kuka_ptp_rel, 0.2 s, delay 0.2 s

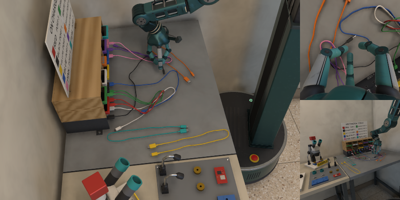R joints -10 20 58 -7 -111 -37, 407 86 48, -5 26 -96, 75 65 13, 25, tips 0 -15 153, 29 17 153, -12 7 152. Torso joints 804. Base. Camera 245 1081 1058, 13 -61 -78, -99 -14 -6

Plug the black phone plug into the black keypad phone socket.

PTP_REL {A1 -2.13, A2 0.70, A3 -3.25, A4 -1.73, A5 1.89, A6 3.67}
GRIP(25.7)
